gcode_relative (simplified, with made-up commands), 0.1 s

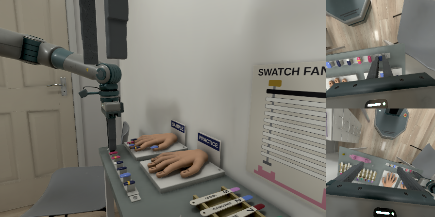R 512 -102 322, 0 0 -100, 0 100 0, 128. L 632 248 39, 1 0 -100, 15 99 0, 13. Camera 426 -408 288, 54 83 -17, 84 -55 0

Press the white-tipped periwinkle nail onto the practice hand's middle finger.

T2 G91 G1 X0.1 Y-0.1 Z0.9 A0.0 B0.0 C0.0 S8.2
